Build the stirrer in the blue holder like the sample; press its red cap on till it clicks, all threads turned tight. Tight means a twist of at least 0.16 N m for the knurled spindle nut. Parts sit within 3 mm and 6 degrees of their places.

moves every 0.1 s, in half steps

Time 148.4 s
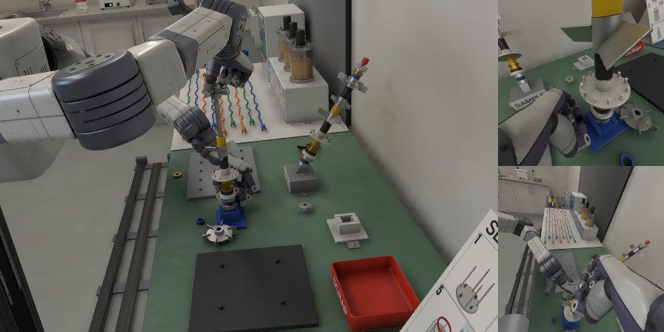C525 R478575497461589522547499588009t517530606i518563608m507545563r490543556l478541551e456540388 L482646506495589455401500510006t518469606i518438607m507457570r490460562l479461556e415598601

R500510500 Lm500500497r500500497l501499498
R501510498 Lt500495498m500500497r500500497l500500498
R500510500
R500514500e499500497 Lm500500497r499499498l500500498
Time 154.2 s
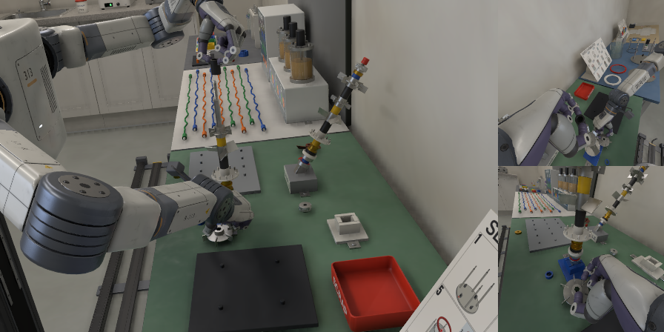C525 R473644478468587538567492574014t517527607i517568608m507544574r490540566l479540559e443572373 L479561497474589463419500559007t518469606i518438607m507455562r489457556l478458551e439555596

R492526506506498500500e498518506 L495514490
R496520505e500514506 L501514498
R497518503t500505500i500495500 L499516502
L500516500
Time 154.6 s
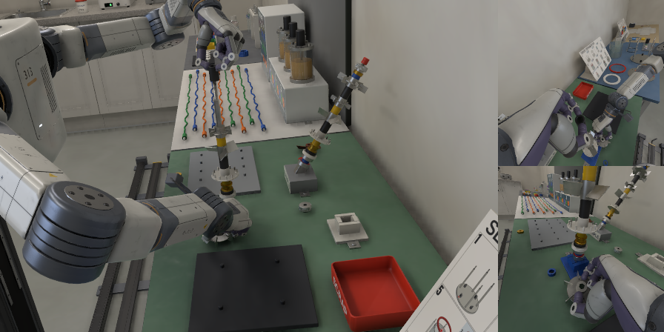C525 R472649480468586540566490574013t517527607i517567608m507544574r490540566l479540559e443575374 L478564496473589463419500559007t517469607i518438607m507455562r489457556l478458551e439556596

Ri500495500 L500518500
R502500501t500498499i500499499 L500526500
Rt500500498i501497498m500500499r500500499 L499534502
Rt500503497i501495497m500500497r500500497l500500497 L500538500
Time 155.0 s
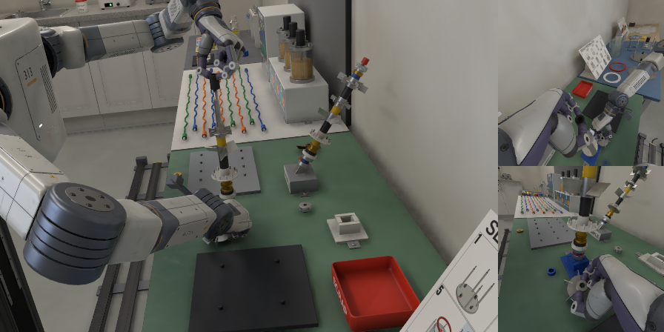C525 R472649480468586540566490574010t517528606i518564608m507544574r490540566l479540559e443576374 L478569496474589463419500559007t517469607i518438607m507455562r489457556l478458551e438559597

Rt500506498i501494498 L500534500
Rm500500497r500500497 L500528500
Rt501506498i501494498m500500497r500500497l501501498 L500522500
Rm500500497l501501498 L500524500
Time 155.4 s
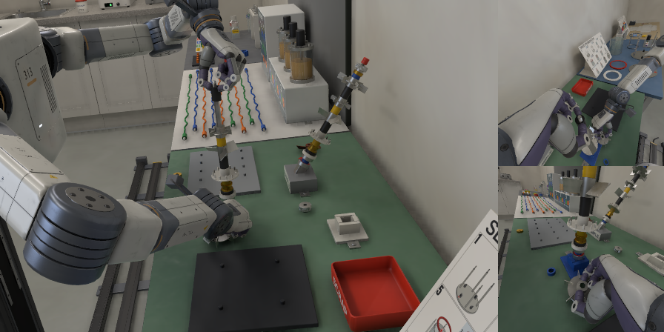C525 R472649479468586540566490574008t517530606i518563608m507544570r490540562l479540556e443576374 L478575496473589463419500559007t517469607i518438607m507455562r489457556l478458551e437562598

Ri501493497m500500497r500500497l500501498 L500528500e494510504
L500538500e491512508
Rm500500497r500501497l500500498 L500548500t501495497i501506497
L500546500
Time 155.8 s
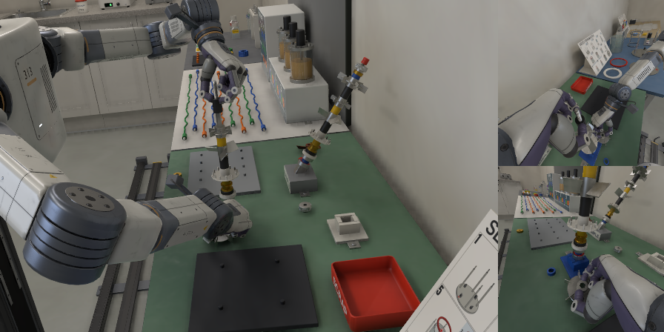C525 R472649479468586540566490574008t518530606i518563608m507544567r490540559l479541554e443576374 L478582496473589463419500559007t517469607i518438607m507455562r489457556l478458551e436565599

Rm500500497l500501498 L499536502
Rt500504498i501494497r499501498l500501498 L500526500
Rt500502499i501496498m500501498 L500522500t500496498i501505498
Ri501497499m500501500r499501500l500500501 Lt500499499i500502499
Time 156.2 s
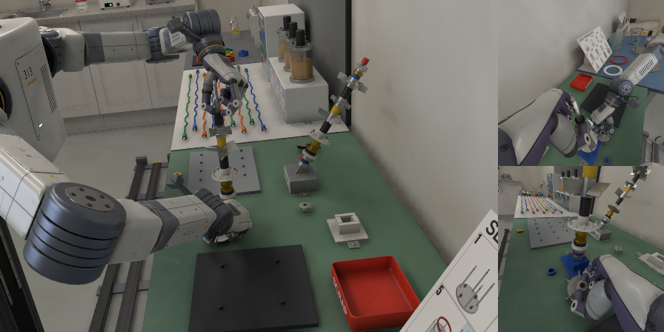C525 R472649480468586540566490574008t518530606i518563608m507544564r490542556l478542551e443576374 L478588496473589463419500559007t518469606i518438607m507455562r489457556l478458551e434568599

Rm500500502r500501502 Lt500501500i500499500
Rt499502499r500500502l501499502 Lt500504500i500497500
Rm500499502r500500502 Li500497500
hold
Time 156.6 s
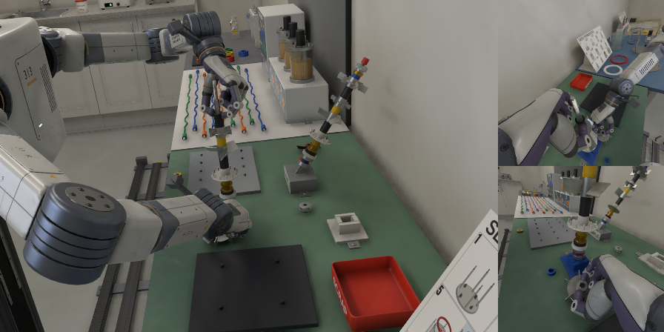C525 R472649480468586540566490574008t518530606i518563608m507544566r490542559l479541553e443576374 L478589496474589463419500559012t518472606i518435607m507455562r489457556l478458551e434568599

Lm500501504r500500503l501502502
Ri500496498 Li500499500m500502507r500501504l500501503
Lm500501508r500502507l501502506
Rr500500499 Lm500500507l500500504
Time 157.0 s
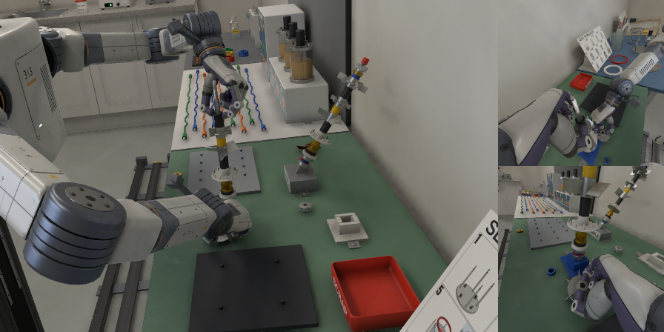C525 R472649480468586540566490574008t518530606i518563608m507544566r490542559l479541553e443576374 L478589496474589463419500559012t518473606i518434607m507457569r490459560l478460554e434568599

Rt500503499m500501500 Lm500500505r500500504
Lr500500502l500500502
R498496499i501495498m500501499l500500499 L503496505r500500502
R499488497t500504498m500500498r500501498l500501499 L509486511m500500501
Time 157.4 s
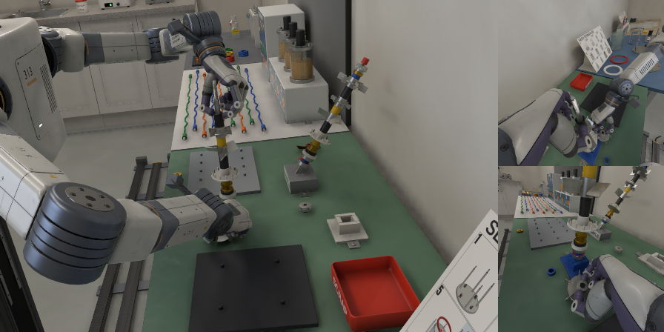C525 R472649480468586540566490574009t518530607i518563608m507545566r490542558l479541553e443576374 L478588496473589463419500559012t518473606i518434607m507457573r490459564l478460558e434568599

R499476497m500500498l500501498 L517478524r500500502l501500501
R501466496498498499500m500500498 L524472535
R504456495498496499500i501494497 L522478543500498500500
R510440495498494499500t500505498r500501499 L517486545500494500500l500501501
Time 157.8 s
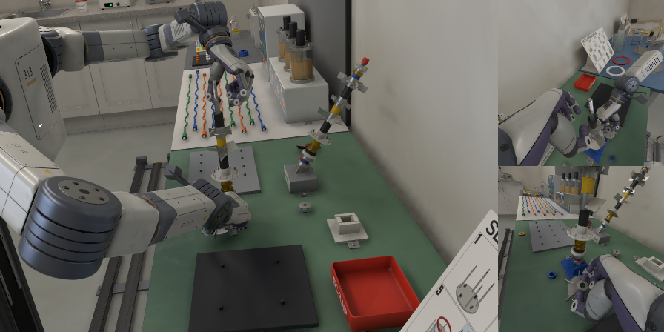C525 R472643479468586539565491575008t518530606i518563608m507545563r490543557l478542551e442572372 L482584502474589463419500558012t518473606i518434607m507457574r490459566l479460559e433566601

R520426492497494501500i501493497 L507500542502488501500
R531412489496492501500t501506497i502492496e502462492 L498508533504486501500
R540404488496490501500t501507497e506460496 L493510523504486501500
R546398488496490501500e507460498 L493512517504486501500l501500500
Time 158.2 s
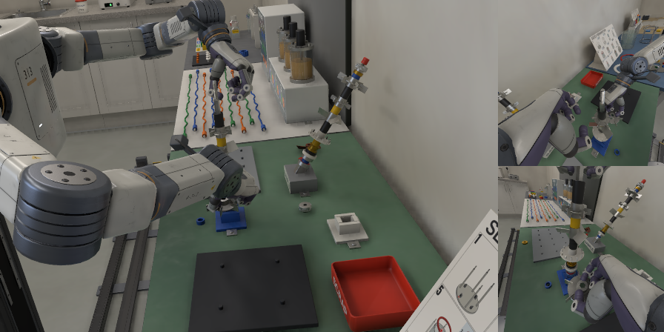C525 R478626477466587535561493579008t518530606i518563608m507545563r490543556l478542551e442565370 L483584509477590462414499551012t518473606i518434607m507457574r490459566l478461560e428566606

R549396486497490501500e511464506 L493514517504486499500
R550394487496490501500e515460511 L489518520504482499500
R547394492496490501500e517460514 L484526522506476500500
R542390499496490501500e522456522 L477536526508470502500
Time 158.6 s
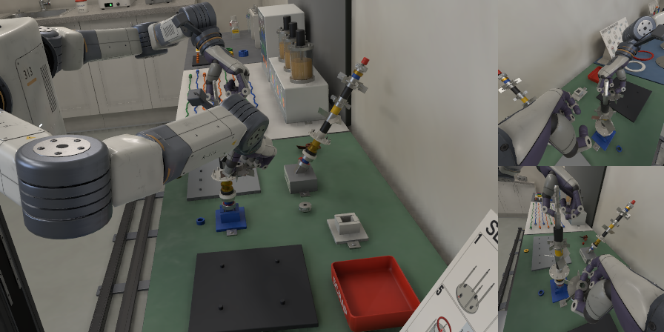C525 R487605474463588530556495583008t518530606i519563608m507545563r490543556l478542551e445558372 L481588513481591463408497540012t518473606i518434607m507457574r490459566l479461560e424565609

R537392510496490501500e526456529 L473544525508466501500
R531390521496490501500e531456540 L470550520508464501500
R523390533496490499500e530450543 L469556511508462501500
R516394543496490501500e531446552 L469558505510460503500
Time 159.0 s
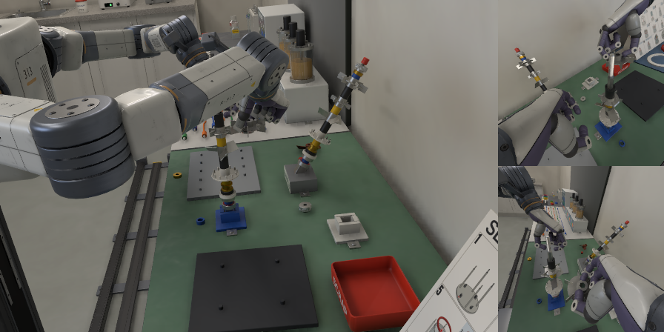C525 R494584477461589525550497587008t518530606i519563608m507545563r490543556l478542551e451549379 L475598517490593464401495516012t518473606i518434607m507457574r490459566l479461560e419567612

R510402547496490501500 L470558496510460501500
R507410549496492501500 L471558493510460501500e523522480
R497426543498494499500 L470560490510460501500e530528472
R481446538498496499500 L470558490510460501500e533540464
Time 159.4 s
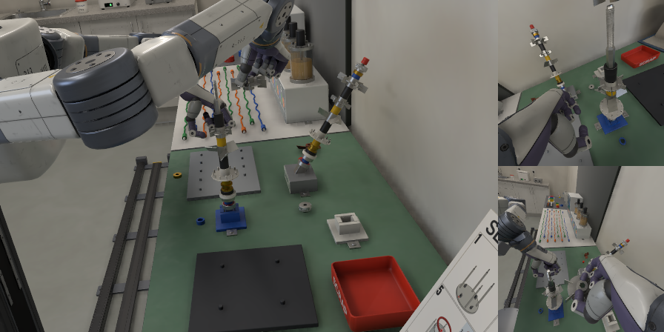C525 R495566486460589521545500589008t518530606i519563608m507545563r490543556l478542551e456539390 L470610517498595469401494488012t518473606i518434607m507457574r490459566l479461560e423572609

R471468531 L469556486510462501500e538548455
R469482524 L470556482510460501500e542550446
R477496514 L474554477510460501500
L476552469510460501500
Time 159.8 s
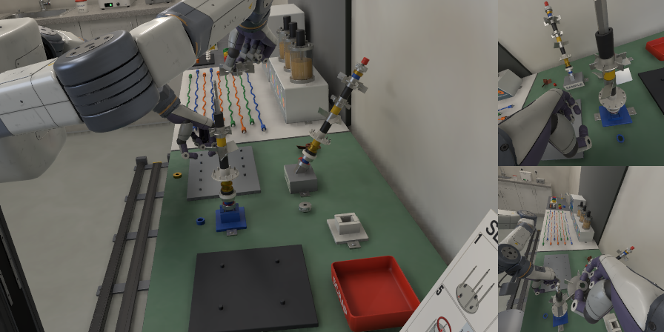C525 R489561491460589520544500590008t518530606i519563608m507545563r490543556l478542551e456536392 L464621514505597475408495462012t518473606i518434607m507457574r490459566l479461560e430582598

L479550460510460501500
L480544451510460503500e557536401
L482540446508462502500e576484396
R500498500 L487538448508464501500e587436394
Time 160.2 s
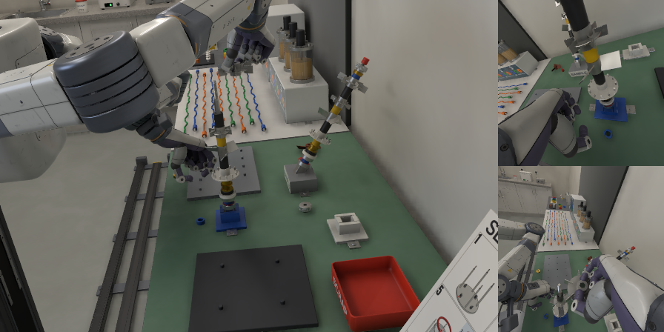C525 R489562491460589520544500590008t518530606i519563608m507545563r490543556l478542551e456536392 L460630505509598483421497438012t518473606i518434607m507457574r490459566l479461560e442588579

L493540458508468501500e571434405
L496544467506476502500e538470426
L499542479504488501500
L500538487
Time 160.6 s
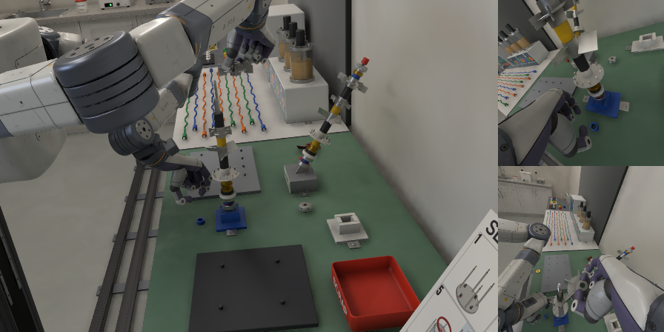C525 R489561491460589520544500590008t518530606i519563608m507545563r490543556l478542551e456536392 L459638498512599490433500426012t518473606i518434607m507457574r490459566l479461560e451581564

L502526494
hold
hold
L500500500
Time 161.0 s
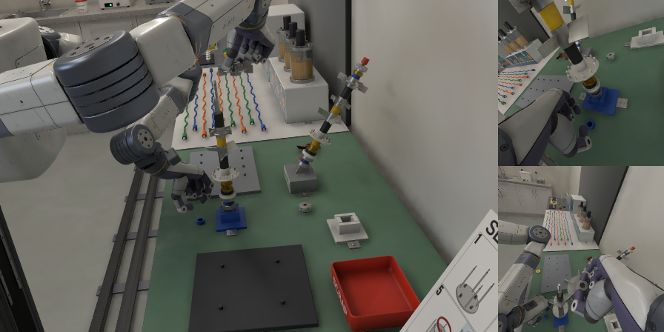C525 R489561491460589520544500590008t518530606i519563608m507545563r490543556l478542551e456536392 L459642497512599490433500426012t518473606i518434607m507457574r490459566l479461560e451583563

hold
R497500501 L500504500
R487500506t501505498i500493496 L503516499
R475502511503498499500t501504499i500493497 L503530497
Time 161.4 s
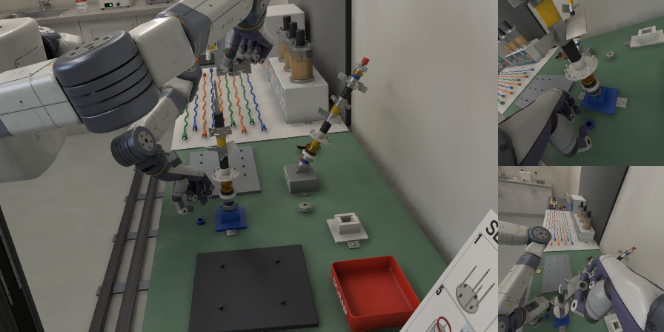C525 R488561492460589520544500590008t518530607i518563608m507545563r490543556l478542551e456536392 L460644497512599490433500426012t518473606i518434607m507457574r490459566l479461560e451584563

R465502516i500494497 L503538497
R463502517503500499500 L503538499e497512497
R462502519503500499500t500503498i501495497 L502534501
R465504518 L502524501
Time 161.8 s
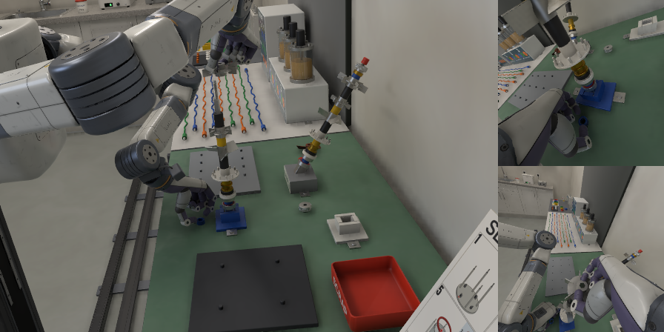C525 R480562496460589521544498590009t519530607i518562608m507545563r490543556l478542551e456536390 L460651497512599490433500426012t518473606i518434607m507457574r490459566l479461560e450586562

R473508512 L501520498
R483510507501500498500t500503499i501495498 L500516500
R493512502r500499500 L500510500
R497514501 Lt500495500i500505500
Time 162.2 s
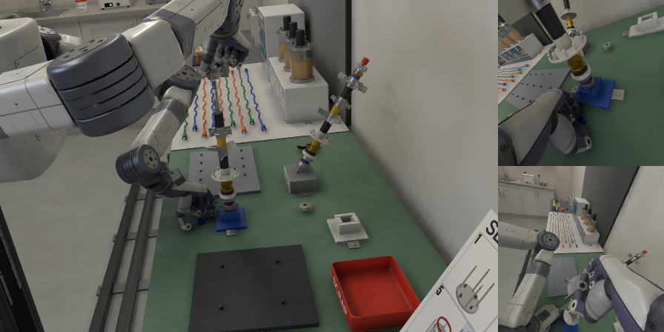C525 R477564497461590522544497590009t519530607i518562608m507545563r490543556l478542551e455536390 L460653497512599490433500426012t518473606i518434607m507457574r490459566l479461560e449588562

R502516501m500500501r500500501l500500501
R502518501e499500497
R503524499 Lt500501500i500500501
R501530498 Lt500500499i500502499m500500499r500500499l500500499
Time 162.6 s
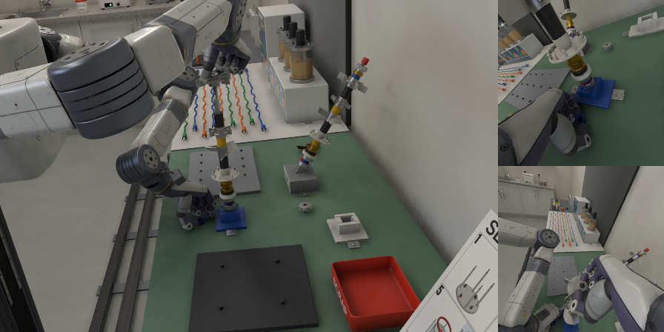C525 R477568497461590522543497590009t519530607i518562608m507545564r490543557l478542552e455537389 L460653497512599490433500426008t518470606i518438608m507457574r490459566l479461560e449588562

R500536500 Lt500499499i501503498m500500497r500500497l500500497
R500534500 Ll501500497
R502524501 Lt500497500i500503499m500500497r500500497
R500516500 Li500503500m500500497r500500497l501499497
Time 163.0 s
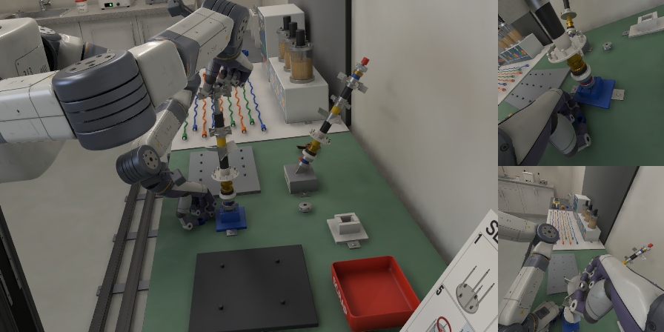C525 R477574497461590522544497590009t519530607i518562608m507545564r490543557l478542552e456540389 L460653497512599490433500426007t518469605i518438607m507457571r490460563l479461557e449588561

R500510500 Lm500500497
R500510500 Lm500500497r500500497
R502510501 Lm500500497r500499497l500499498
R502510501
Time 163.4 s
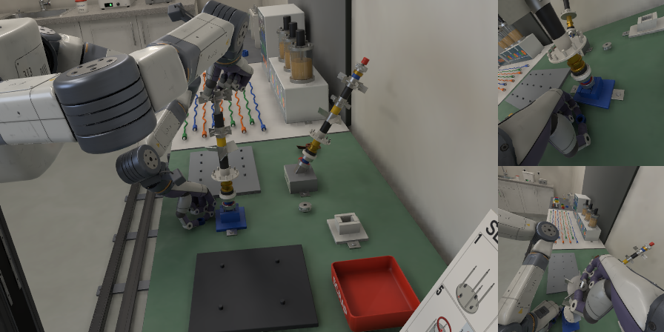C525 R477577497461590522544497590009t519530607i518562608m507545564r490543557l478542552e456541388 L460653497512599490433500426006t518469606i518438607m507457567r490459559l479460553e449588561

R500514500 Lm500499498r500499498
R500520500500498500500
R500524500500494500500
R502522501500488500500
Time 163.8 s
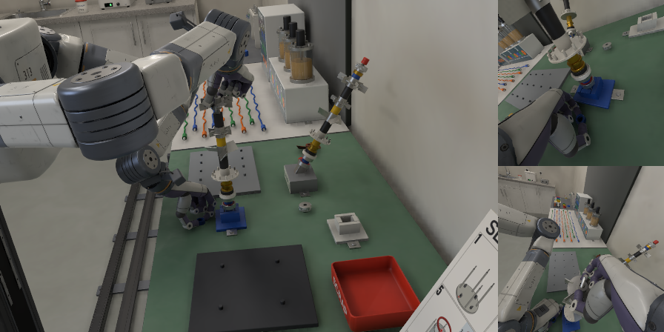C525 R477580497461590521541497591009t519530607i518562608m507545564r490543557l478542552e456544389 L460653497512599490433500426007t518469606i518438607m507456565r490459558l479459553e449588561

R502516501500488500500
R502512501500490500500t499502499i500497498
R500506500500494500500t500501500i500499500
Rt500499500i500501500
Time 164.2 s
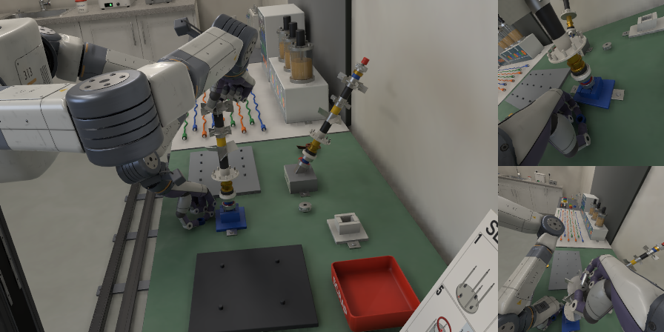C525 R477582497459590518535497594009t519530607i518563608m507545564r490543557l478542552e457546390 L460653497512599490433500426007t518469606i518438607m507456565r490459558l479459553e449588561

Rt500496500i500503500
Rt500495501i500504500
Rt500496500
Rt500499500
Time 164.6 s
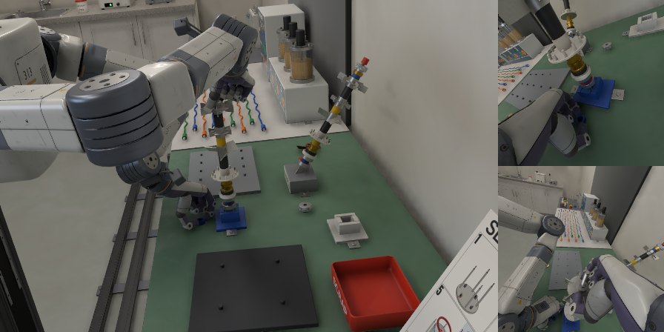C525 R477582497459590518535497594016t519525607i518567608m507545564r490543557l478542552e457546390 L460653497512599490433500426007t518469606i518438607m507456565r490459558l479459553e449588561

hold
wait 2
R509492497 L500496500
R520482492e499486502 L499486502
R532474485m500499503r500500502l500500501 L501474503500504500500
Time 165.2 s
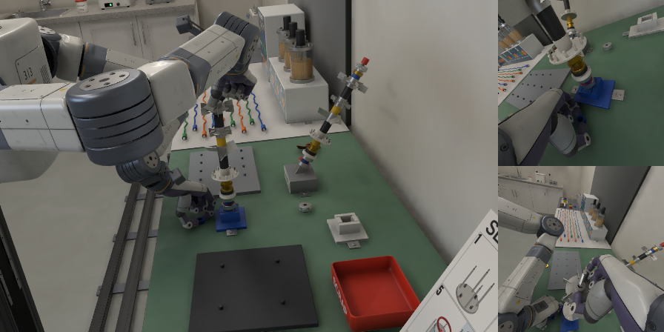C525 R479581496459590518535497594016t519525607i518567608m507545564r490543557l478542552e457546390 L460652497512599490433500426007t518469606i518438608m507456565r490459558l479459553e449588562

R540474481t498497499i499504499m500499506 L502464507500510500500t500500499
R545484483m500499507r500497504l501497504 L505452518500518500500i501503499m500500501e507454536
R548502488499498497500m500500506r500499503l500499503 L510444535500526500500m500500502r500500501l500500501e504436558
R547528498497494491500m500500504 L518442561500532500500i500502499
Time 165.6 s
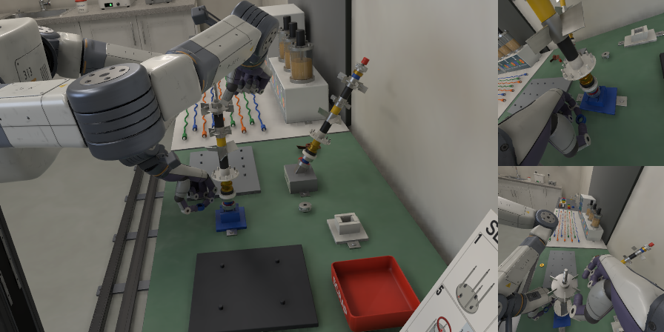C525 R487578493460590518535497594019t517523606i517571607m507543571r490541561l478540555e458545392 L461643500511599488425500434007t518469606i518438608m507456566r490459558l479459553e450580568

R544550506496492486500r500500502l501499503 L523446579499536502500r500500502l500501502
R546572513495492484500m500500502 L528440589500538500500
R551584517493490481500r500500502l501499503 L530432583500540500500e435414624
R556592516494488479500r500500502 L534420572500542500500e424412612
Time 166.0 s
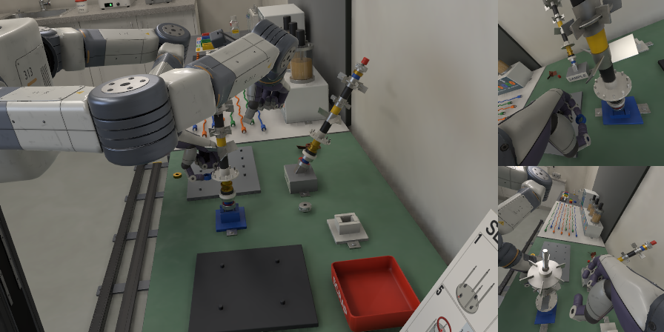C525 R497591495468594512529497596020t517523606i517571607m507543574r490541563l479539558e461551398 L466631516507599486410500455007t518469605i518438608m507456567r490459560l478460555e442564592

R556594516495488477500 L533412559500542500500e421416596
R558598517493490477500r500500502l500500501 L535402541500542500500e426420573
R558598517493490477500r500499501 L532396523500540500500
R558594517493488477500e509538551 L533392502500540500500
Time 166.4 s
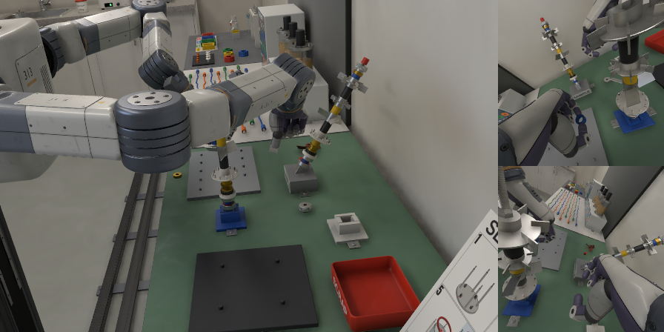C525 R509610498482598506521498598020t517523606i517571607m507543574r490541565l479539560e464559408 L473612525503599485402500482007t518469605i518438608m507456567r490459560l478460555e427548607

R556596514495488477500r500499501e506540552 L531394487500540500500
R554594515495488477500e506542559 L530392472500542500500
R548588513494490479500 L528396465500542500500
R534580511495492484500 L526396460500542500500
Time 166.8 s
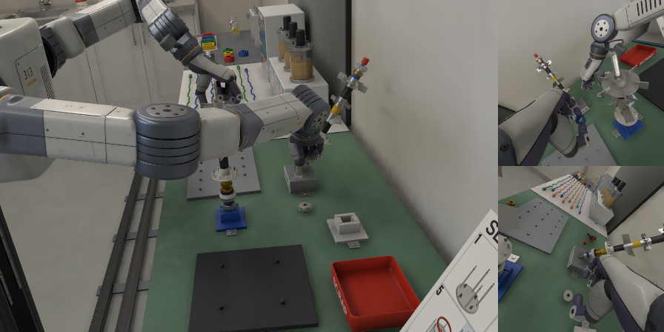C525 R520629500496600501512499599020t517523606i517571607m507543574r490540566l479539560e465568419 L479591520498599484401500510007t518469605i518438608m507456567r490459560l478460555e424538608

R523568505 L526398460500542500500
R512552502 L523406461500538500500
R504536501 L519414460500534500500e519466473
R499518502 L508434456500526500500e520466471
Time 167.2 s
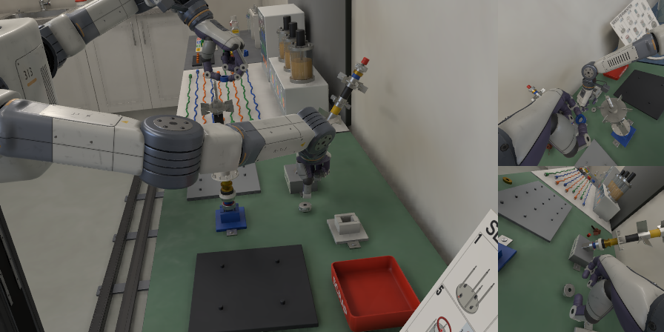C525 R524640501500600500510500599020t517523606i517571607m507543574r490540566l479539560e464574425 L483572513494599486407500536007t518469605i518438608m507456567r490459560l478460555e427531604

R500506500 L498452453500518500500
R501500498 L490476459
L490490467500504500500
L493498481t499500500m500500501
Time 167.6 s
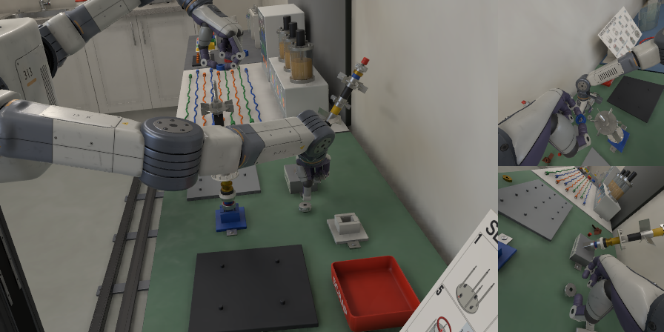C525 R523641501500600500510500599020t517523606i517571607m507543574r490540566l479539560e464575425 L482565504493599486410500544007t518469605i518438608m507456567r490459560l478460555e431526598

hold
hold
Lt500499500i501503498
hold
